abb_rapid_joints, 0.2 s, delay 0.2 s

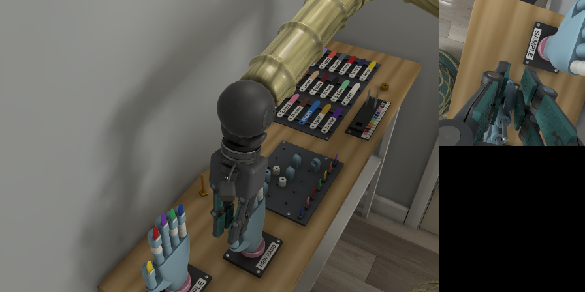R joints 113 -12 84 92 -67 -66 -2, 466 445 148, -6 22 -97, 98 22 -1, 17. Torso joints 499. Camera 107 793 791, 55 -50 -67, -70 -72 -3
MoveAbsJ [112.8,-12.0,84.1,91.8,-66.7,-66.2,-2.4], vmax, fine, tool0;
g_MoveTo 17.2;
Set_torso [499.4];

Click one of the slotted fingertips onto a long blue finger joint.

MoveAbsJ [113.0,-11.8,83.7,92.3,-66.8,-66.3,-2.3], vmax, fine, tool0;
g_MoveTo 0.0;
